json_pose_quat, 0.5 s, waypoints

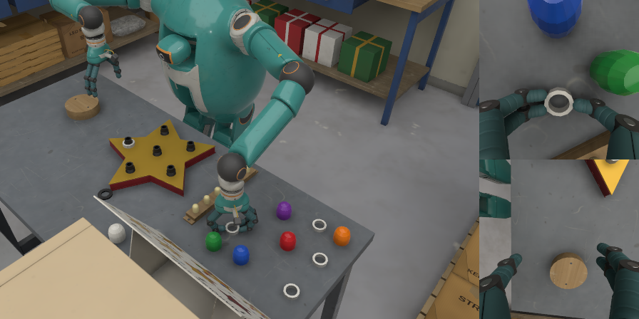R 354 -135 144, 0 0 -100, 97 22 0, 115, tips 0 -67 145, 12 65 147, -12 66 147. L 453 548 2, -1 0 -100, 77 -64 -1, 34, tips 0 27 129, 12 -24 130, -12 -24 130. Base. Camera 1034 1074 948, -57 -49 -66, -66 75 1
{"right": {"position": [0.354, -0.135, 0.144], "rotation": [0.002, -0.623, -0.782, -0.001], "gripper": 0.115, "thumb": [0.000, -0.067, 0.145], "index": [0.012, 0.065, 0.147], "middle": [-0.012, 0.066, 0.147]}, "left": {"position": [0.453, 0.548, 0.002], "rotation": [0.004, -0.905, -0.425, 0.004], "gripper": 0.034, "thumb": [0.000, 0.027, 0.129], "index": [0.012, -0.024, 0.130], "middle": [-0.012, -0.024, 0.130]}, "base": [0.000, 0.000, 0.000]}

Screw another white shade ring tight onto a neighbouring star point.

{"right": {"gripper": 0.116, "middle": [-0.012, 0.066, 0.146]}, "left": {"position": [0.459, 0.507, 0.062], "rotation": [-0.001, -0.835, -0.550, 0.006], "gripper": 0.017, "thumb": [0.000, 0.018, 0.127], "index": [0.012, -0.018, 0.129], "middle": [-0.012, -0.018, 0.129]}}
